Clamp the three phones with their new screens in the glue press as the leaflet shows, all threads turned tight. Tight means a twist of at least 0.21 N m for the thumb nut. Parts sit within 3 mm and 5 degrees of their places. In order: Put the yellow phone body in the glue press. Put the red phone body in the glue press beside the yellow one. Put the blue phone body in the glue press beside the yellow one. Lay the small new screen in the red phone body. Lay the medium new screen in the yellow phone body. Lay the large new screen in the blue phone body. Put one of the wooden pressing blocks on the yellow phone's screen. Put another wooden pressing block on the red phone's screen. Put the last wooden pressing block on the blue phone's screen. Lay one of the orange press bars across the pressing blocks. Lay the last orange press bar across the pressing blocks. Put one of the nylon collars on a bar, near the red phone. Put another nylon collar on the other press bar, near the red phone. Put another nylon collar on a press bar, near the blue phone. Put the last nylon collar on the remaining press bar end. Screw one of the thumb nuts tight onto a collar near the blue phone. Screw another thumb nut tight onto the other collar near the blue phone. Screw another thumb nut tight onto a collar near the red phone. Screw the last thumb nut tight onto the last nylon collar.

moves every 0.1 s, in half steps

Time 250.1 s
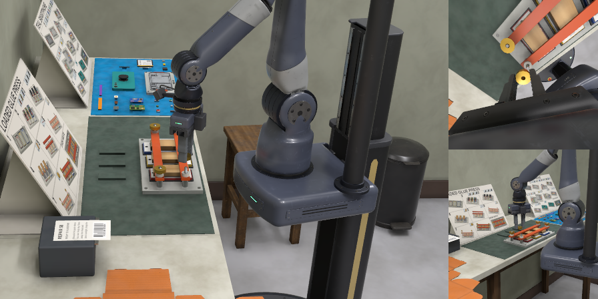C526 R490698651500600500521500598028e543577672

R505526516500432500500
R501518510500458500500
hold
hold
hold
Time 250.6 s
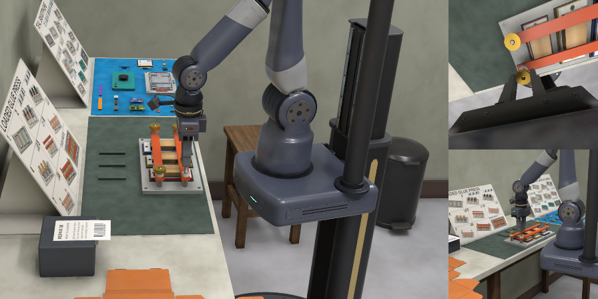C526 R490701653500600500488500599028e540577671

R500506500
R500512500
R500512500
R500508502
R500508502
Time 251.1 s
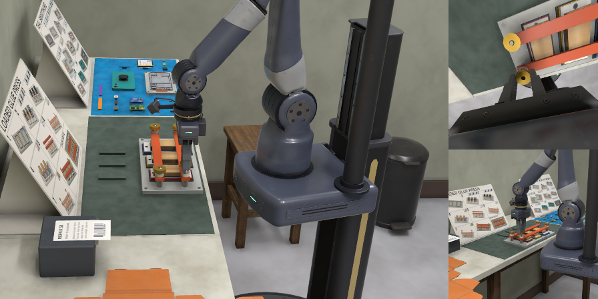C526 R490704653500600500488500599028e538578670

R500508500
R500504500
hold
hold
R500504502
R500510500
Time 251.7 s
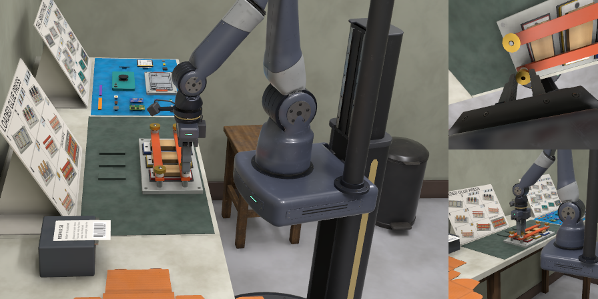C526 R490705653500600500488500599027e536578670

R500508500
R498504500500508500500
R498502500500546500500
R498502500500590502500
R498502500502610502500
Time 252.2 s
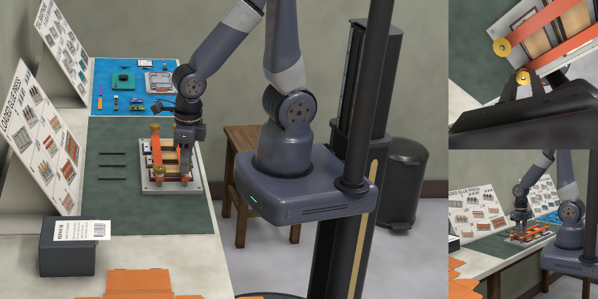C526 R490707653500600500523500597027e535578669

R498502500502612500500
R498502500502614500500
R498502500502614500500
R498502500502614500500
R498502500502614500500
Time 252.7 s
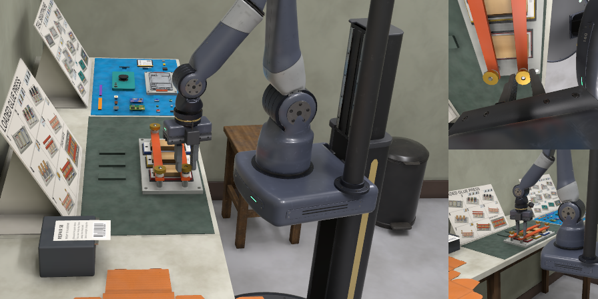C526 R490707653500600500596500527027e535579669

R498502500502614500500
R498502500502616500500
R498502500502614500500
R498502500502614500500
R498502500502612500500
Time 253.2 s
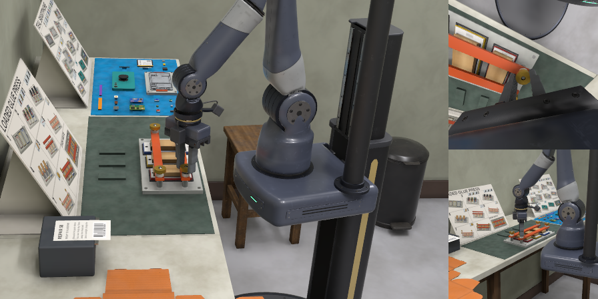C526 R490707653500600500569500428027e535579669

R498502500502612500500
R498502500502614502500
R498502500502614502500
R498502500502614500500
R498502500502614500500
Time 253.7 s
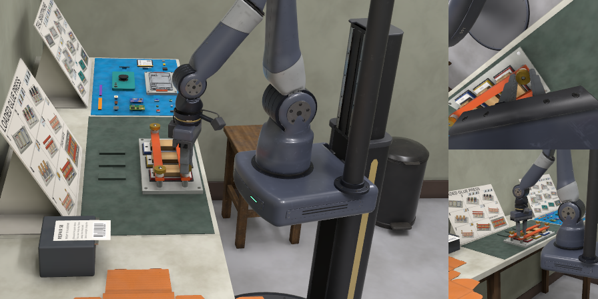C526 R490707653500600500482500402027e535579669

R498502500502616500500
R498502500502614500500
R498502500502614500500
R498502500502612500500
R498502500502616500500
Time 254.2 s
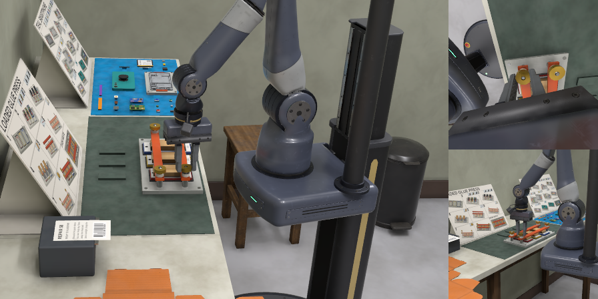C526 R490707653500600499402500480027e535579669

R498502500502614500500
R498502500502612500500
R498502500502610500500
R498502500502600500500
R498502500502580500510
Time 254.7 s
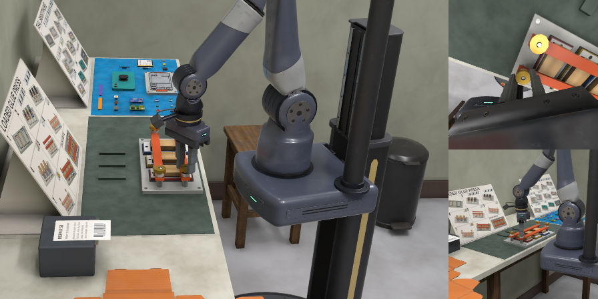C526 R490707653500600500432500573027e535579669

R498500500502546500509
R500498500500508500500
R502498502500454500500
R500500502500408500500
R500500500500388498500
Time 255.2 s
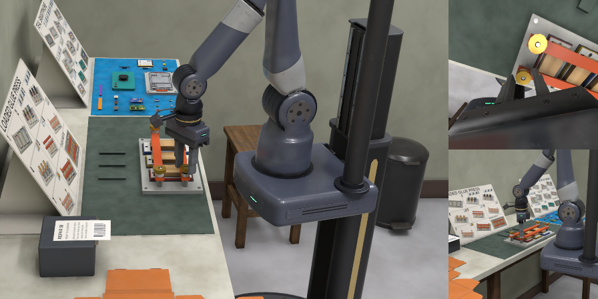C526 R490707653500600500422500562036e535579669

R500500500500384498500
R500500502498384500500
R500498502498382500500
R500498502498386500500
R500500500498384500500
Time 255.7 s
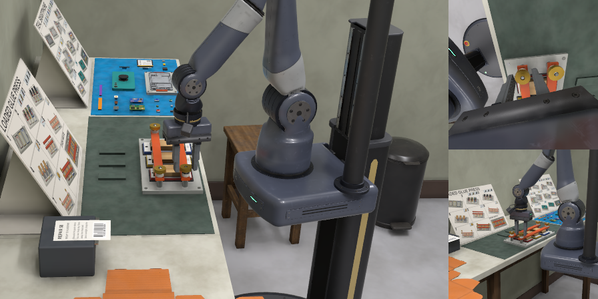C526 R490707653500600500409500458036e535579669

R500500500500384500500
R502500500500384500500
R500500502500382498500
R500500502500386498500
R500500500498384500500
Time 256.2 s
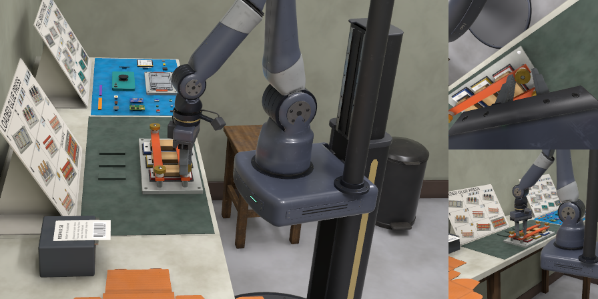C526 R490707653500600500497500400036e534579669

R500500500498384500500
R500498502500384500500
R500498502500384500500
R502500500498384500500
R500500500498384498500
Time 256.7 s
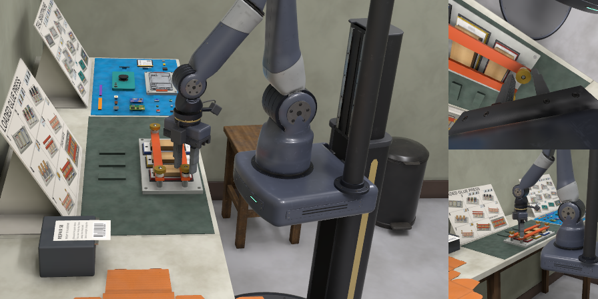C526 R490707653500600500588500453036e535579669

R500500502500386500500
R500500502500386500500
R500500500500384500500
R500500500498382500500
R500500502498384500500
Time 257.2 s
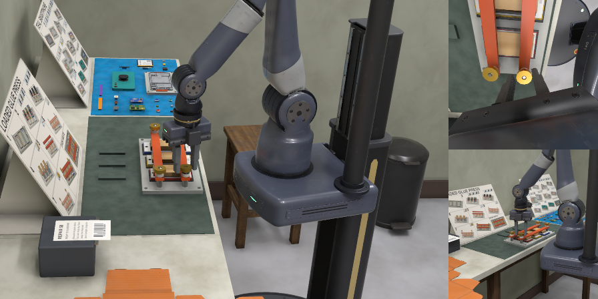C526 R490707653500600500582500558036e535579669

R500498502500388500500
R500498500500400500500
R500500500500420500480
R500500502500454500500
R502500502500484500500
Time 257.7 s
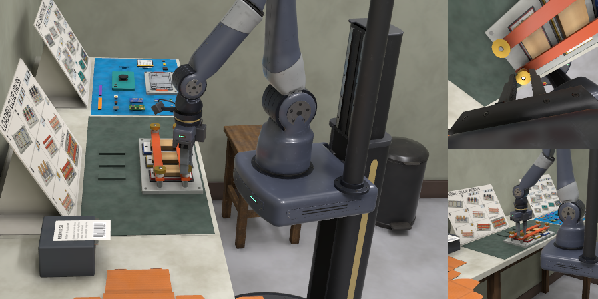C526 R490707653500600500515500599028e535579669

hold
hold
hold
R500500500500550500500
R500500500500598500500
R500500500500616500500
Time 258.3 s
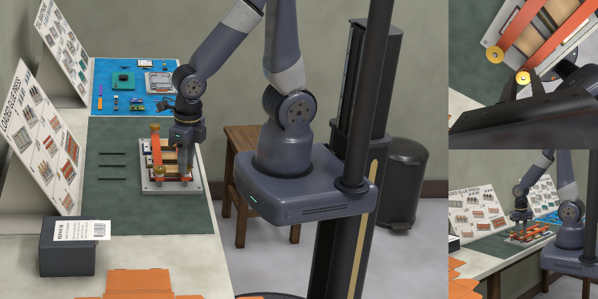C526 R490707653500600500548500588027e535579669

R500500500500616502500
R498500498502616502500
R498500498502616500500
R498500498500616500500
R498500498500616502500
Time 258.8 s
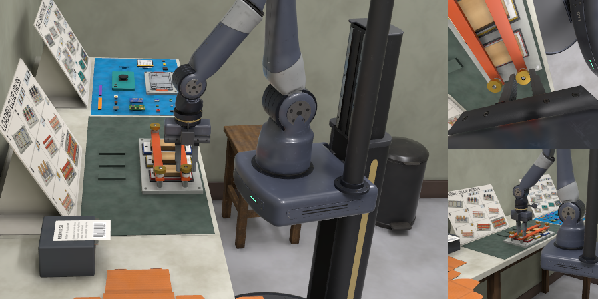C526 R490707653500600500600500496027e535579669

R498500498502616502500
R498500498502616500500
R498500498500616502500
R498500500500614502500
R496500500502616502500
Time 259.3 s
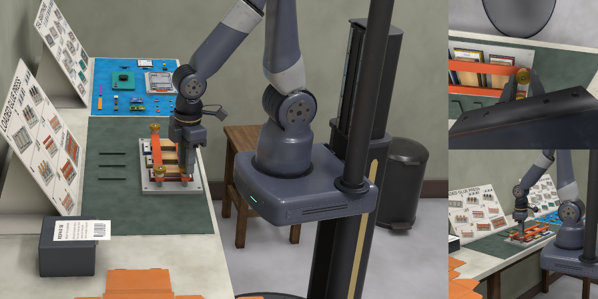C526 R491707653500600500542500409027e535579669

R496500500502618502500
R496500500502616502500
R496500500502616502500
R496500500502616500500
R496500500502618500500
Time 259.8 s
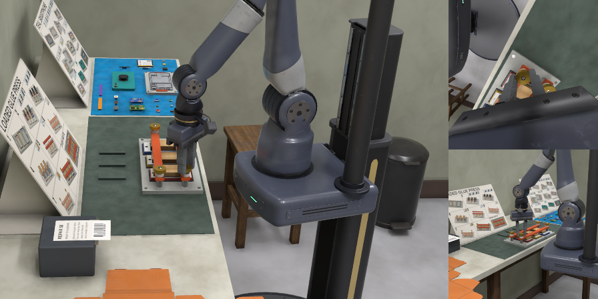C526 R491707653500600499438500422027e535579669

R498500500502616500500
R498500500502616500500
R498500502502616500500
R498500502502614500500
R498500502502616500500
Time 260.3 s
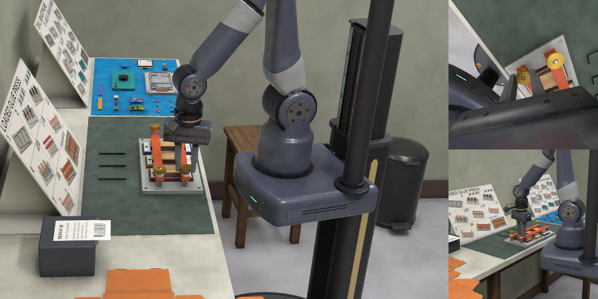C526 R490707653500600499402500520027e535579669

R498500502502614500500
R498500500502600500500
R498500500502580500510
R498500500502546500509
hold
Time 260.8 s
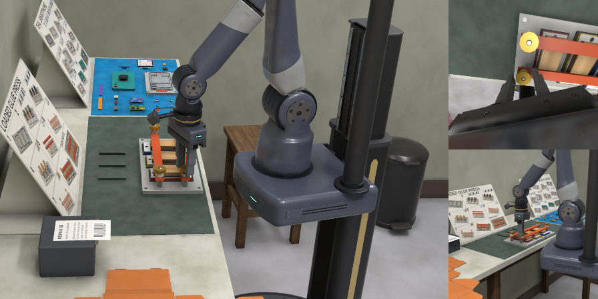C526 R490707653500600500448500585036e534579669

hold
R502498502500492500500
R502498502500452498500
R500500502500408498500
R500500500498390500500
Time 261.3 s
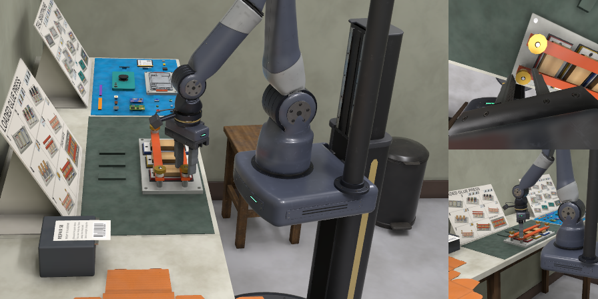C526 R490707653500600500422500562036e534579669

R500500500498384500500
R500500502498384500500
R500500502498384500500
R500498500500384500500
R500498500500384500500
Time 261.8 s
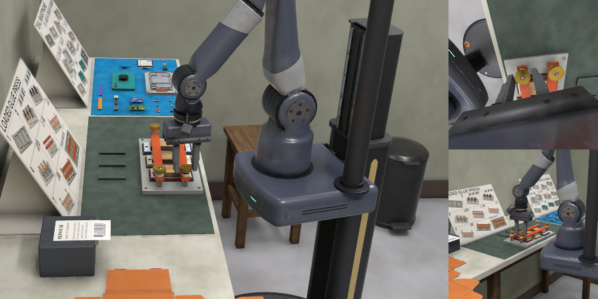C526 R490707653500600500405500469036e534579669

R500500500498384498500
R502500502498384498500
R500500502500386500500
R500500502500386500500
R500500500498384500500
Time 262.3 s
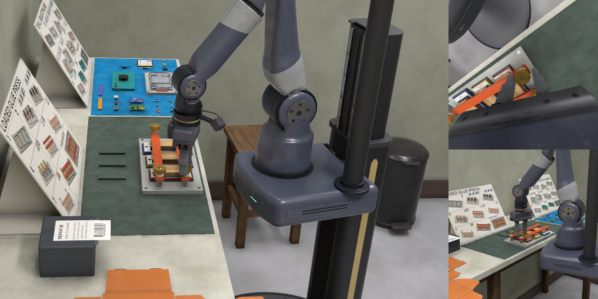C526 R490707653500600500496500400036e534579669

R500500500498386500500
R500500502500384500500
R500500502500384500500
R502498500498386500500
R502498500498382498500
